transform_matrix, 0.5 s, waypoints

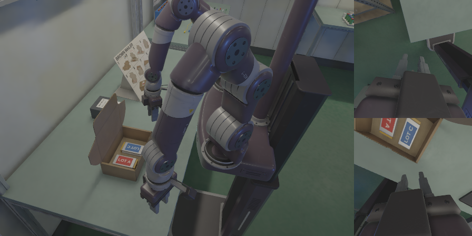R 359 -70 977, 0 3 -100, 60 -80 -2, 32. L 219 356 1038, -1 0 -100, -45 -89 0, 30. Base. Camera 144 673 1679, 10 -73 -68, -98 -20 6
right matrix: 0.797 0.604 -0.001 0.359 0.604 -0.796 0.030 -0.070 0.017 -0.024 -1.000 0.977; gripper: 0.032
left matrix: 0.891 -0.453 -0.009 0.219 -0.453 -0.891 0.004 0.356 -0.010 0.001 -1.000 1.038; gripper: 0.030
base: 0.000 0.000 0.000

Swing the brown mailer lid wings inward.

right matrix: 0.445 0.896 -0.006 0.431 0.895 -0.444 0.046 -0.159 0.039 -0.026 -0.999 1.010; gripper: 0.039
left matrix: 0.677 -0.736 0.013 0.342 -0.736 -0.677 -0.021 0.277 0.024 0.005 -1.000 1.017
